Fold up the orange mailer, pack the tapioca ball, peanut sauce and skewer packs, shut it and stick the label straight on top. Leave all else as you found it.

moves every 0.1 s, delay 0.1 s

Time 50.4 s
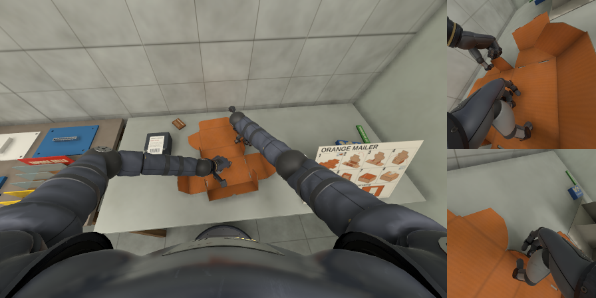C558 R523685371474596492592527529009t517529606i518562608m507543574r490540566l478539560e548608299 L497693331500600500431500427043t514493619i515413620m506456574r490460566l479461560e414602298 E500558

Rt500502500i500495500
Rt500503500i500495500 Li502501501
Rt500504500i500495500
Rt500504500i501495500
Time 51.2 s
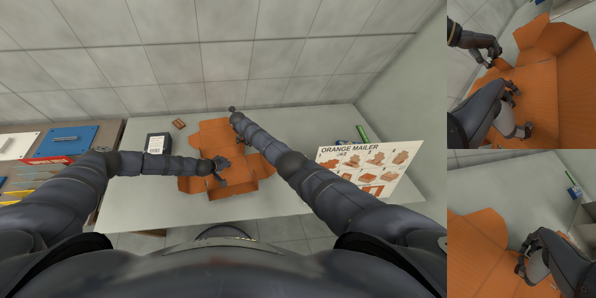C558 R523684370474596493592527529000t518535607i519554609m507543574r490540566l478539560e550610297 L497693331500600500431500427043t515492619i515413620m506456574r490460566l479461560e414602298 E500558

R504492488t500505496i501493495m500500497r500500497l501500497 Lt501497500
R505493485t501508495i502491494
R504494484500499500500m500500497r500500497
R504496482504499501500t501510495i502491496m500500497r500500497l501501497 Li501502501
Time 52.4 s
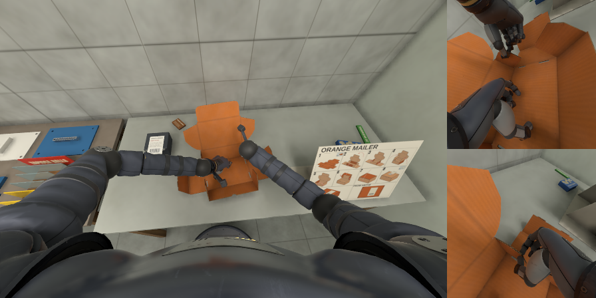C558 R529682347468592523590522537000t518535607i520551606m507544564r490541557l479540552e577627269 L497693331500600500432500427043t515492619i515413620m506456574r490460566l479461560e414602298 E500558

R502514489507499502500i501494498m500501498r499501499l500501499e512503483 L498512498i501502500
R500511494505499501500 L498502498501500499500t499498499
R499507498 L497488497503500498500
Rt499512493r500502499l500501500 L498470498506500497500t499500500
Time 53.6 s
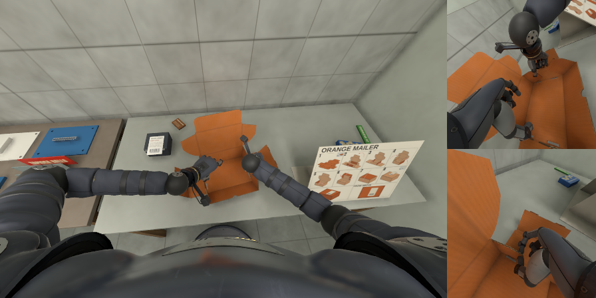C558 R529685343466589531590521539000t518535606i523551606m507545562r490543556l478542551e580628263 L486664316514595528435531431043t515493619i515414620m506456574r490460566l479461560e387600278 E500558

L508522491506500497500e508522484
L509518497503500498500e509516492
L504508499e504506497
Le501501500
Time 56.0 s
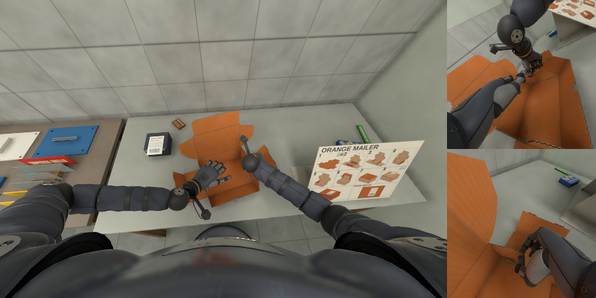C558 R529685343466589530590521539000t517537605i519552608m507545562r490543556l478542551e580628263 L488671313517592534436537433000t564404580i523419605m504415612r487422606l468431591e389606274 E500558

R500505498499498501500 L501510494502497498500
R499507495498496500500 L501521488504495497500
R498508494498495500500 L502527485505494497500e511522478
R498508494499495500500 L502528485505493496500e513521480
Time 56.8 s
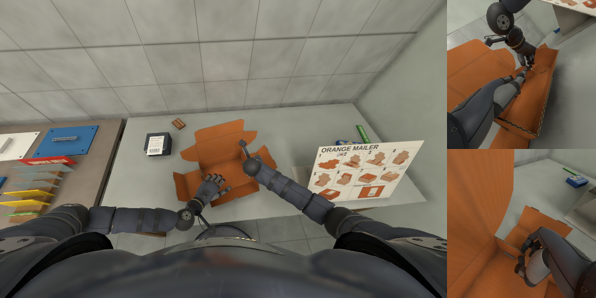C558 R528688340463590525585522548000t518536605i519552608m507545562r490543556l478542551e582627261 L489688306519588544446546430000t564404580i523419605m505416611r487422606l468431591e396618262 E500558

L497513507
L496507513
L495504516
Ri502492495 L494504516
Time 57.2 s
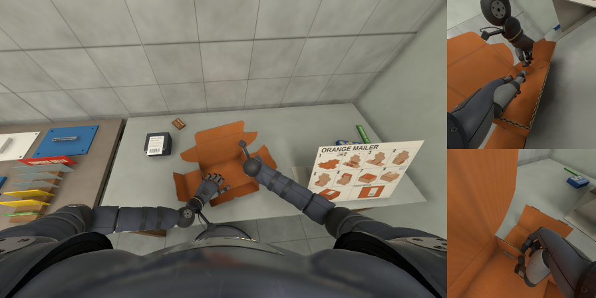C558 R528688340463590524585522548000t518536606i519552608m507545562r490543556l478542551e582627262 L488692311518588543446546430000t564404580i523419605m504416611r487422606l468431591e397619263 E500558

L494505516
L494506516e501498507
L494506516e502498507
L493507516501500499500e502499505
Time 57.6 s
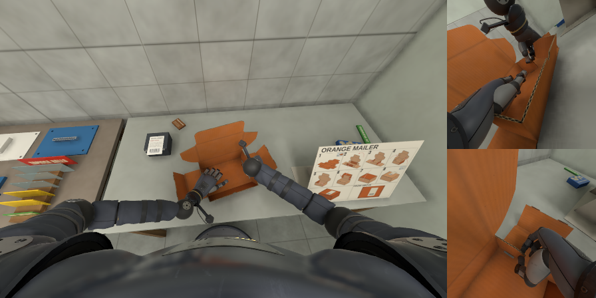C558 R528688340463590524585522548000t518536606i519552608m507545562r490543556l478542551e582627262 L486692318518589542446545429000t564404580i523419605m504416611r487422606l468431591e397617266 E500558

L494508516501500498500e503500504
L494509515
L495511513501500498500
L496512512500499497500
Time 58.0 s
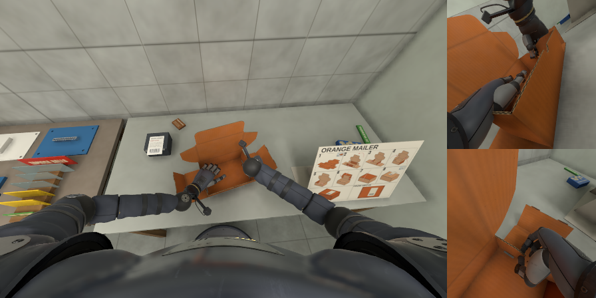C558 R528688340463590524585522548000t518536606i519552608m507545562r490543556l478542551e582627262 L483695324520589541446545429000t564404580i523419605m505416611r487422606l468431591e398616269 E500558

R499502500 L498510508500499496500
L500508503500500496500
R498503499 L500507501500500497500
R497503500 L499508501
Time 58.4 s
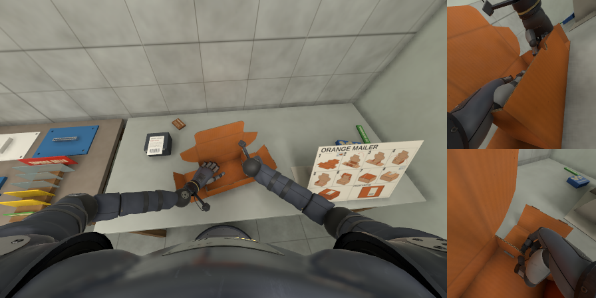C558 R527688340463590524585522548000t518536606i519552608m507545562r490543556l478542551e582628262 L483696327523589539448545427000t564404580i523419605m504416611r487422606l468431591e398617270 E500558

L499508501
R499502501
L499508501500500497500
hold
hold
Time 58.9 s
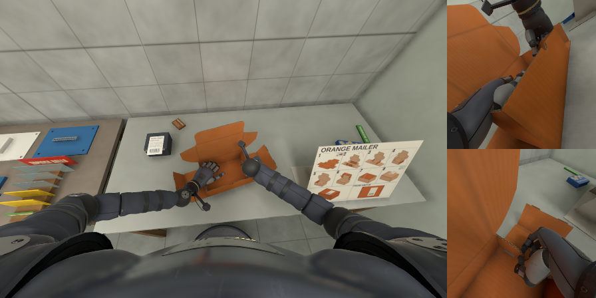C558 R527688340463590524585522548000t518536606i519552608m507545562r490543556l478542551e581628262 L483696327522589539448545427000t564404580i523419605m504416611r487422606l468431591e398617270 E500558

Rt501507497i502493496
Rt500503499i500497499
Rt500499500i499500500
Rt499498500i498501500
R499502502500500500500t499497500i499503500
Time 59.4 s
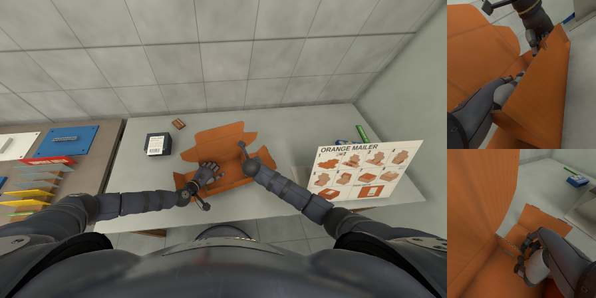C558 R527689340463590524585522548000t519535606i519553608m507545562r490543556l478542551e581628262 L483696327522589539448545427000t564404580i523419605m504416611r487422606l468431591e398617270 E500558

Rt500496500i500505500
Rt499490501i498514499m500499505r500499502l500500502
Rt499491499i498514499m500498507r500498506l500499504
Rt499495500m499499509r500498504
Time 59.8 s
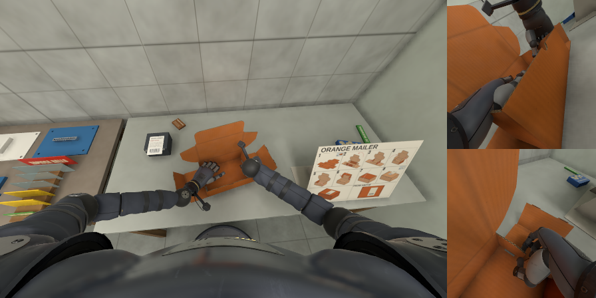C558 R527689339463590524585522548011t518527606i518562608m507544565r490543557l478542552e581628262 L483696327522589539448545427000t564404580i523419605m504416611r487422606l468431591e398617270 E500558

Rt499499500m499500506r500498506l501498505
Rm499501504r500499505
Rm500500503r500499505
R500500502m500500502r500500502l500500502
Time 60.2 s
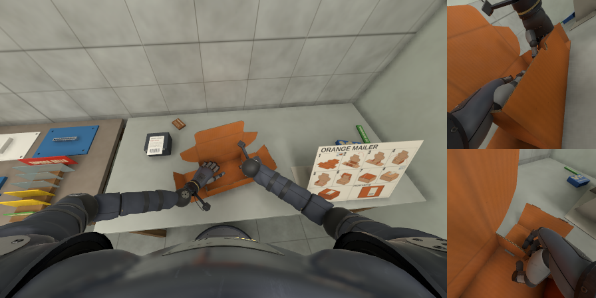C558 R527689340463590524585522548017t517525606i517569608m506543573r490540564l478539557e581628262 L483696327522589540448545427000t564404580i523419605m504416611r487422606l468431591e398617270 E500558

R500492502499500501500r500500501
R501483503499499502500
R501476504498499503500e511494505
R501473504497499504500e511493507
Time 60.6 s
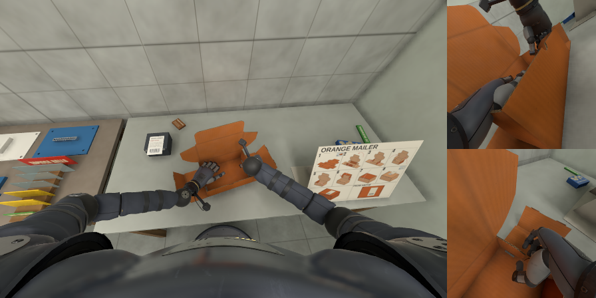C558 R527683340461589523584524548017t517525606i517569608m506543574r490540566l478540559e584626263 L483696327522589540448545427000t564404580i523419605m504416611r487422606l468431591e398617270 E500558

R503472504497499503500e510493506
R506474505496500503500e510493506
R518478507493501501500
R530482509490502499500
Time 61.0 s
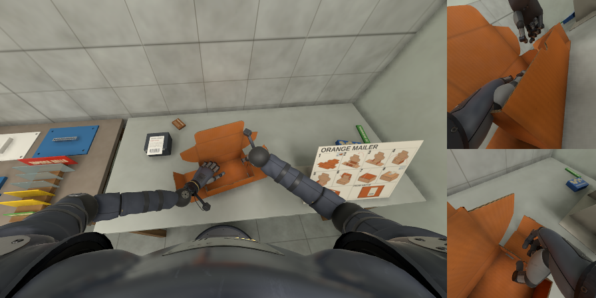C558 R529671341457588518583531547017t517525606i517569608m506543574r490540566l478540559e589623266 L483696327522589540448545427000t564404580i523419605m504416611r487422606l468431591e398617270 E500558

R538484510487502498500
R540486510486503497500
R537488510488503497500
R530491509490502498500e511487511
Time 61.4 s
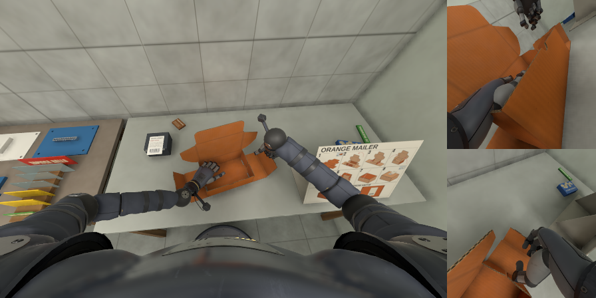C558 R546664344460592504586536537017t517525606i517569608m506543574r490540566l478540559e594617271 L483696327522589540448545427000t564404580i523419605m505416611r487422606l468431591e398617270 E500558

R517495506494501499500
hold
hold
hold
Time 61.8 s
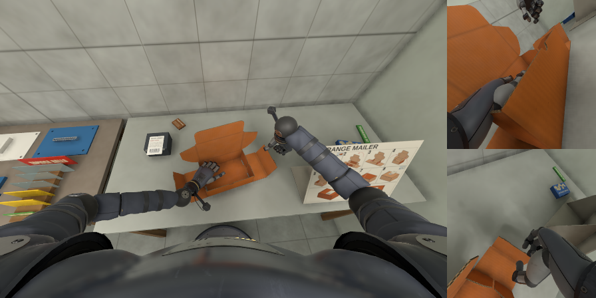C558 R552662345461592497586537534017t517525606i517569608m506543574r490540566l478540559e596615273 L483696327522589539448545427000t564404580i523419605m504416611r487422606l468431591e398617270 E500558

hold
hold
R499502503
hold
R500502503
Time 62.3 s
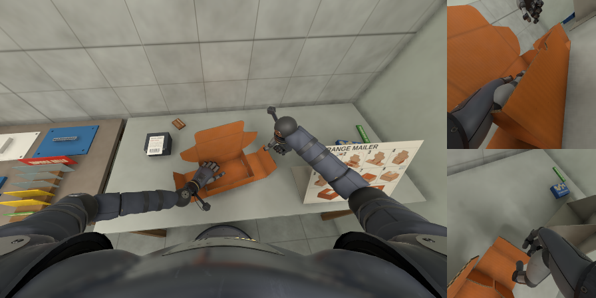C558 R552662345461592498586537534017t517525606i517569608m506543574r490540566l478540559e596615273 L483696327522589540448545427000t564404580i523419605m504416611r487422606l468431591e398617270 E500558

hold
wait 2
Rt500499503i500502504m500500502
Rt501492511i499511513m500501515r500499508l501500502
Rt501480517i501525517m498518538r499502529l502496517
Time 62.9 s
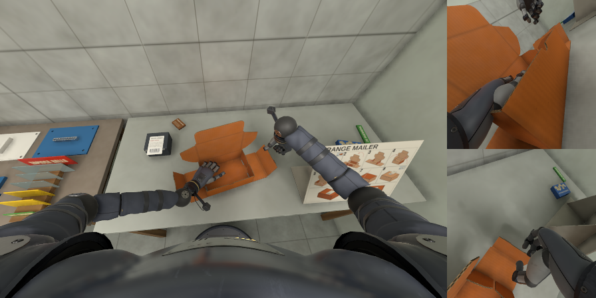C558 R552662346461592498586537534018t517524608i517571610m506543576r490540566l478540559e596615273 L483696327522589540448545427000t564404580i523419605m504416611r487422606l468431591e398617270 E500558

Rt500471514i502531511m498550546r497529552l499514542
Rt501471506i504520504m498559534r498564546l493548545
Rt499482500i504508500m500539514r498563525l492562527
Rt498492499i503504500m500519501l494547504
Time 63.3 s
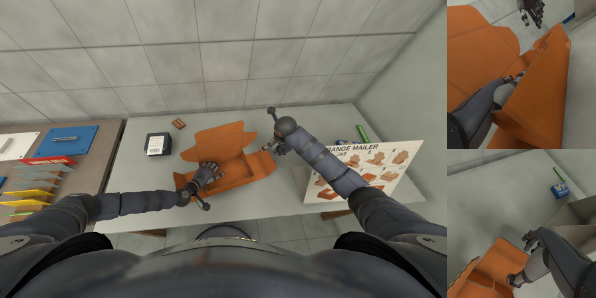C558 R552662346461592498586537534091t518492624i519602625m504594626r487581623l475566608e596615273 L483696327522589540448545427000t564404580i523419605m504416611r487422606l468431591e398617270 E500558

Rm500508499r500514498l499522494
Rl500510495
hold
hold
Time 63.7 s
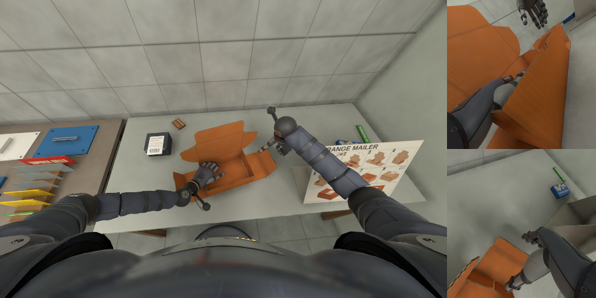C558 R552662346461592498586537534096t516488623i521604625m504605625r487606622l472601604e596615273 L483696327522589540448545427000t564404580i523419605m504416611r487422606l468431591e398617270 E500558

hold
hold
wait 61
R496512500499500502500
R492524499498499505500
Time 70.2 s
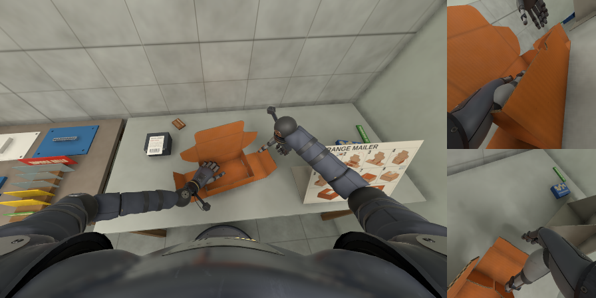C558 R552663346461592498586538534096t516488623i521604625m504606625r487607622l472604602e596615272 L483696327522589540448545427000t564404580i523419605m504416611r487422606l468431591e398617270 E500558

R491529498497499508500
R491529498496499511500
R492527498495499513500
R493525498495499514500
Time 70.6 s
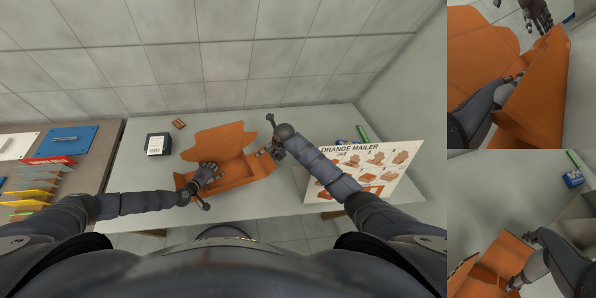C558 R548675344448585492579551533096t516488623i521604625m504606625r487607622l472604602e593619269 L483696327522589540448545427000t564404580i523419605m504416611r487422606l468431591e398617270 E500558

R493522499496498514500
R493520499496498512500
R494512499497499508500
R495505498
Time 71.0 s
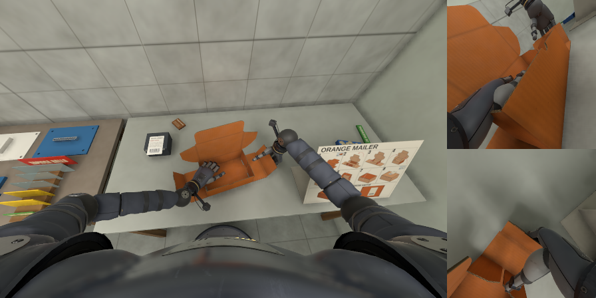C558 R544683342433573486567567531096t516488623i521604625m504606625r487607622l472604602e591621268 L483696327522589540448545427000t564404580i523419605m504416611r487422606l468431591e398617270 E500558

R494502498499500501500
R493501498i500502499
R494495499i500502499e502498500
R494489499e505497501
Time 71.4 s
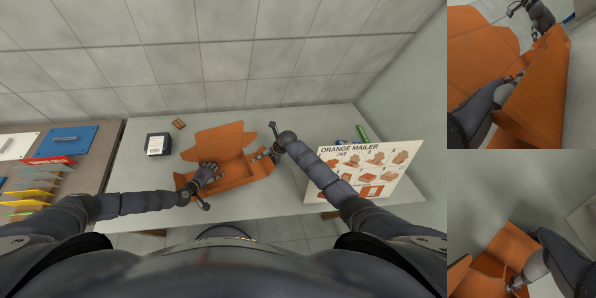C558 R542683341432572485566569530096t516488623i521605624m504606625r487607622l472604602e591621267 L483696327522589539448545427000t564404580i523419605m504416611r487422606l468431591e398617270 E500558

R493483499
R491479499i499501500
R488477498
R485478497m501498501
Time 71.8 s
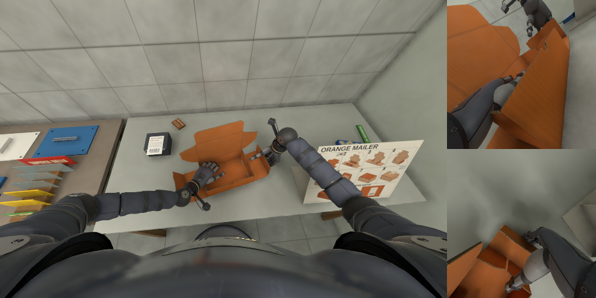C558 R540675340432572485566569530096t516488623i521607624m504608625r487607622l472604602e593619268 L483696327522589539448545427000t564404580i523419605m504416611r487422606l468431591e398617270 E500558

R482481496
R484485497500500500500i500498501m501495502
R496494502501500498500
R510505508501500496500m500494502
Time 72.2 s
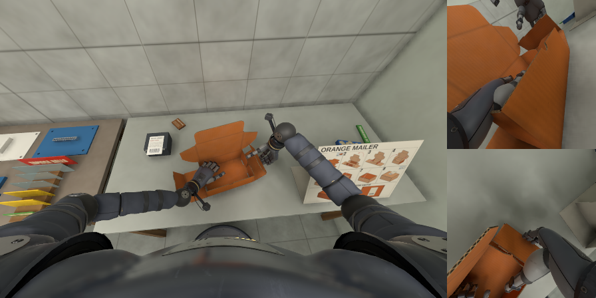C558 R535667338433573486567568531096t515488623i521607624m504609625r487607622l472604602e592619269 L483696327522589540448545427000t564404580i523419605m504416611r487422606l468431591e398617270 E500558

R518515510501501496500m500495501
R519521509
R515523506500500501500m500499499 L499508500
R509521504499500503500m500502499
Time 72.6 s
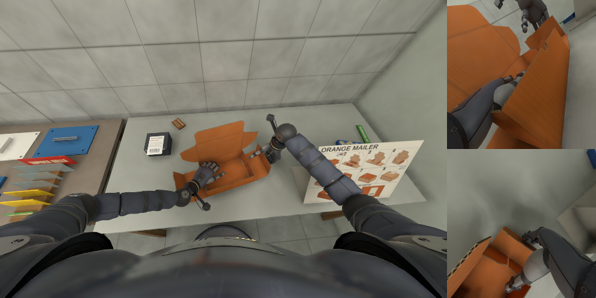C558 R542674342436576487570564531096t515488623i521606624m504604626r487607622l472604602e593619268 L483696327522589540448545427000t564404580i523419605m504416611r487422606l468431591e398617270 E500558

R504513503
hold
hold
hold
hold
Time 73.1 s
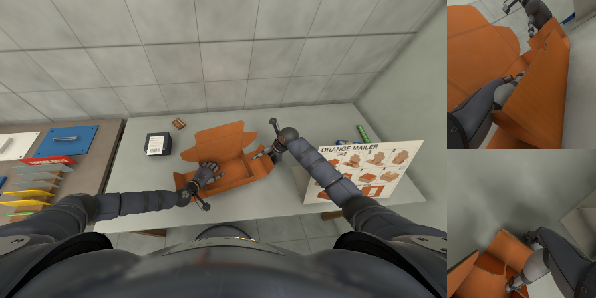C558 R544678342434574487568566531096t516488623i521606624m504606625r487607622l472604602e593620268 L483696327522589539448545427000t564404580i523419605m504416611r487422606l468431591e398617270 E500558

R493506499499499502500
R487510496499499503500
R487501496500500503500
R490488497
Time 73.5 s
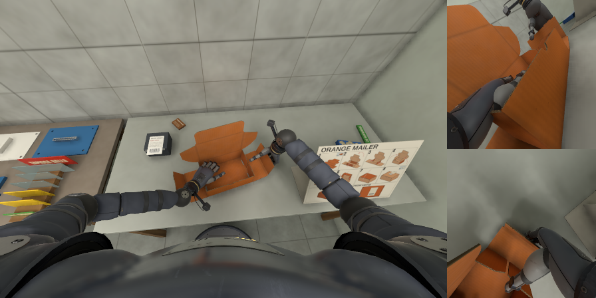C558 R540679340432572486566569531096t516488623i521607624m504606625r487607622l472604602e592621267 L483696327522589539448545427000t564404580i523419605m504416611r487422606l468431591e398617270 E500558

R489484496501500502500
R488485496502500503500
R488486495502499504500i500497501e505498496
R487487495501499505500
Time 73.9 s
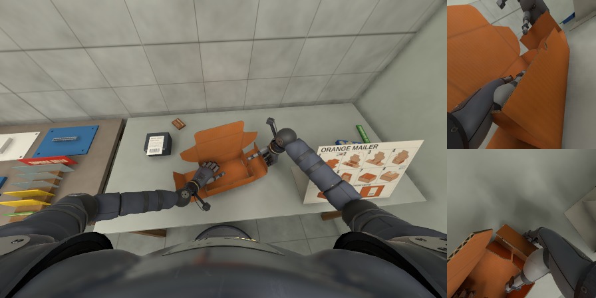C558 R535672338429570488563570533096t516488623i521608623m504606625r487607622l472604602e593621265 L483696327522589539448545427000t564404580i523419605m504416611r487422606l468431591e398617270 E500558

R486490495501499506500i500496501
R485492495501499506500
R485494495501499505500
R486496495501499505500t499509501i500501500m500496500r500496500l500497502
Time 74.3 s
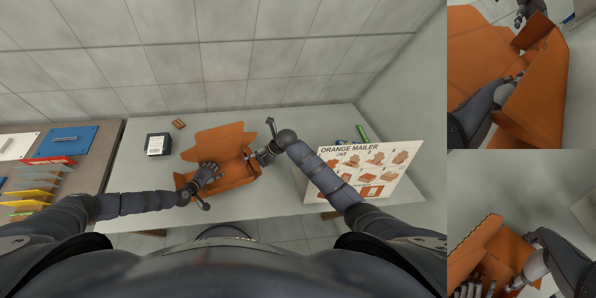C558 R529668336424564488557574535096t516488623i521602625m504606625r487607622l472604602e593622263 L483696327522589539448545427000t564404580i523419605m504416611r487422606l468431591e398617270 E500558

R486498495502499506500t499517501m500488500r500488500l501491505
R487500495501499506500m500488500r500488500
R491502498501499503500t500512500m500501500r500488500l501491504
R497505501t500513500r500488500l500491503
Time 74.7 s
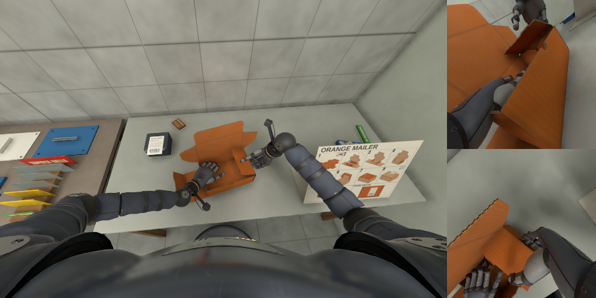C558 R524667333420559489552577538081t515505624i521603625m505598625r488594622l473595607e592623260 L483696327522589539448545427000t564404580i523419605m504416611r487422606l468431591e398617270 E500558

R501507504501500499500t501507500i500497501m499497500r500501500l500501500
R502509505502501497500t501507500i500494501m500491500r500501500l500502499
R501509505504502494500i500494501m500491500r500502500l500503499
R500509505505503491500t500504500i500496500m500494500r500499500l500499501
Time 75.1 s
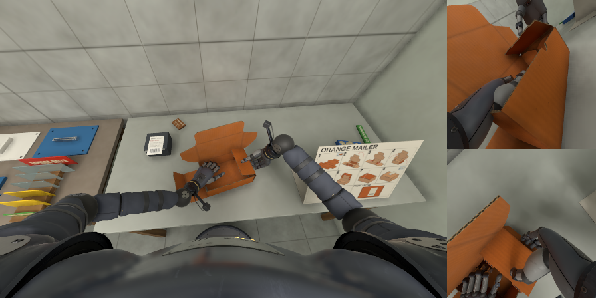C558 R525670335423563492556573540066t516514624i521597626m504594625r487593622l473594607e592624260 L483696327522589539448545427000t564404580i523419605m504416611r487422606l468431591e398617270 E500558

R498508505506504488500t500504500i500497500m500496500l500498501
R497507504506505485500m500497500r500499500l500497501
R495505503506506484500t500503500i500497500m500497500l500497501
R494505502507506484500t500503500m500497500r500499500
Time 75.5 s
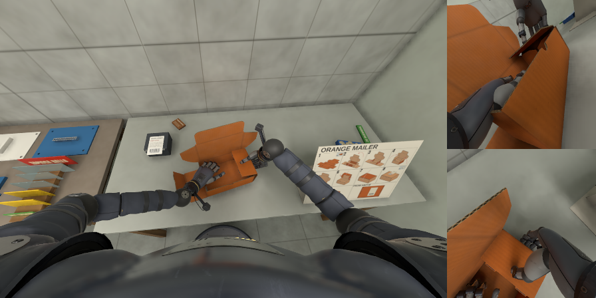C558 R525674336438578504572555542060t515518624i521594626m504590625r487592622l473589609e587626261 L483696327522589539448545427000t564404580i523419605m504416611r487422606l468431591e398617270 E500558

R493505502507505484500t500504499i500497500m500497500r500499500
R493506502507505484500l499500500
R494507503507506484500t500503500i500498500m500497500r500499500
R494508504507506484500t500503500i500498500m500497500r500499500e480504509
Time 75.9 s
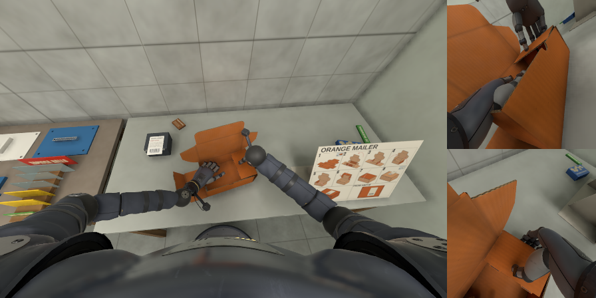C558 R523676337460590517586531540054t515521624i521591626m504588625r488591622l473586610e579628263 L483696327522589539448545427000t564404580i523419605m504416611r487422606l468431591e398617270 E500558

R493509505507506485500t500505500i500497500m500497500l500500499
R494511505506506485500t500503500r500499500l500503499
R494511505506505486500m500498500l500504499
R494510506506504488500t501502500i500498500m500498500r500499500 L500508501
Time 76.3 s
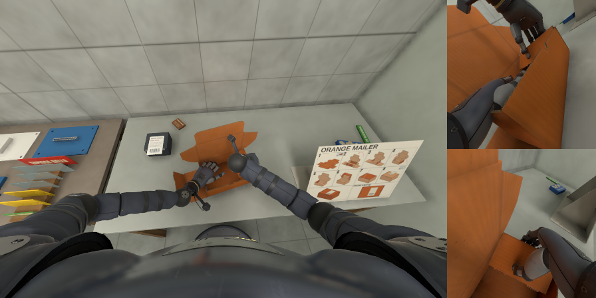C558 R522680339483594529594507534049t515523624i521588626m504585625r488590621l473587610e569630267 L483696327522589539448545427000t564404580i523419605m504416611r487422606l468431591e398617270 E500558

R495509508506500492500m500498500r500499500 L501508501
R495508511507495495500t501503500m500498500 L502508501
R496509512507492496500m500498500r500499500
R496509512506491496500t500503499i500499499 L501508501
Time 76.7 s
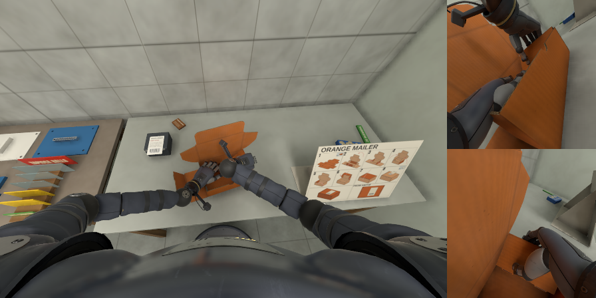C558 R520683343490592538592494539045t515525624i521587626m504582625r488589621l472590609e566630268 L484696327522589539448545427000t564404580i523419605m504416611r487422606l468431591e399617270 E500558

R497507509504493496500i500498499m500498500r500499500 L501508501
R498505506503496497500t500503500 L501508501
R499503504502498498500t500503500i500498500m500498500r500499500
Rm500498500 L500508501
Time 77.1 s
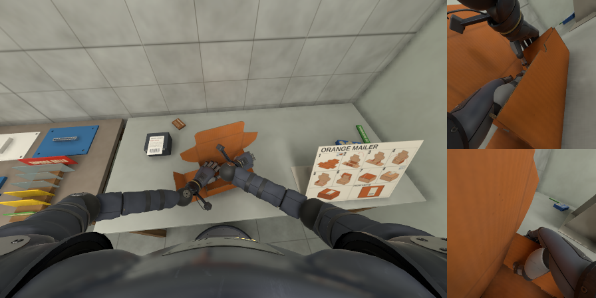C558 R519684345491590542588487546041t515526624i521585625m504580625r488588621l472590609e566629269 L485696327522589539448545427000t564404580i523419605m504416611r487422606l468431591e399617270 E500558

R500502502t501503499i500498500r500499500 L500506501
R501502502t501504499i500498500m500498500 L500504501
R502502502r500499500 L499503501
R502502502 L499502500
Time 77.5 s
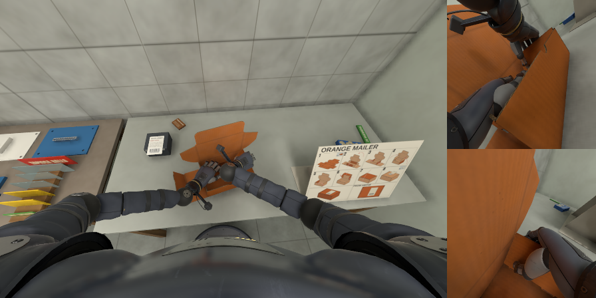C558 R520684345491590542588487546038t515528623i521582625m504578625r488587621l472590609e567629268 L485695327523589539448545427000t564404580i523419605m504416611r487422606l468431591e399617270 E500558

Ri500499500m500499500r500499500 L499502500
hold
Rr500499500
Rt500504500m500499500
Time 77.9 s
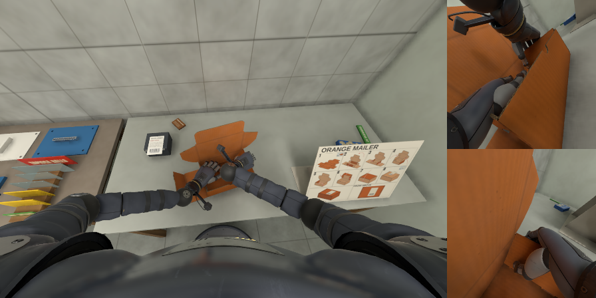C558 R520685345491590542588487546037t515528623i521582625m504577625r488586621l472590609e567629268 L485695327524589540449546427000t564404580i523419605m504416611r487422606l468431591e399617270 E500558

Ri500499500r500499500
R500502502t500499500r500498500l500498500
Rt500492501i500498500m500501500r500495500l500495501
Rt500488501i500497500m500502500r500494500l500491500
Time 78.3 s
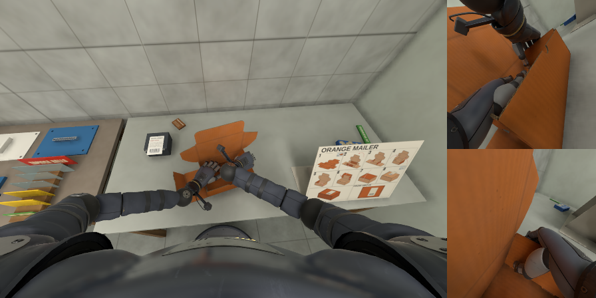C558 R520685345491590542588487546038t515526624i521581625m504577625r488584622l473587609e566629268 L485695327524589540449546427000t564404580i523419605m504416611r487422606l468431591e399617269 E500558

Rt500488501r500495500l499496500
R499501501t500491500
R498500500t500498500i500496500m500496500r500496500l500502500
Ri500488500m500488500r500489500
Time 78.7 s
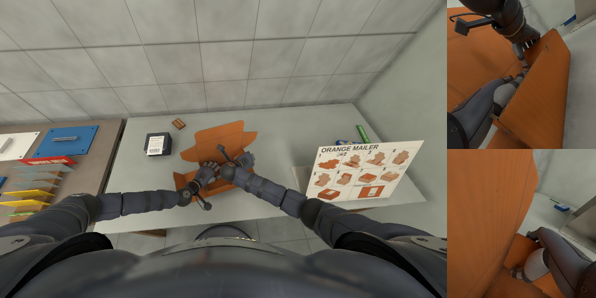C558 R520685345491590542588487546049t516514625i521578626m504578625r488579622l472583609e566629268 L485695327524589540449546427000t564404580i523419605m504416611r487422606l468431591e399617269 E500558

Rt499500500i501500500m500488500r500488500l501501500
Rt499502500i500499500m500501500r500495500
Rt500515498i500495499m500501499
Rt502527494i500487497m500497497
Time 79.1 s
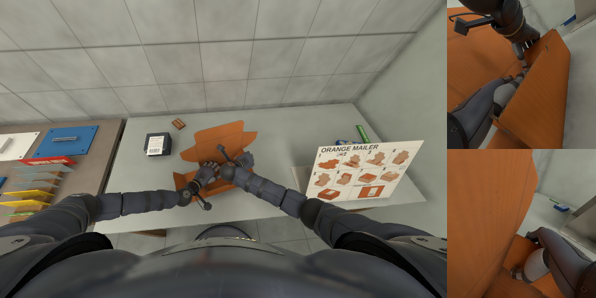C558 R520685345491590542588487546045t515516625i521577626m504574626r488571622l473584609e566629268 L485695327524589540449546427000t564404580i523419605m504416611r487422606l468431591e399617269 E500558

Rt502532491i500482496m500492497r500496499l500499500
Rt501520494i500481496m500490497
R499500500t500514496i499479495m500488497r500496499
R499500500i499479495m500488498r500497499
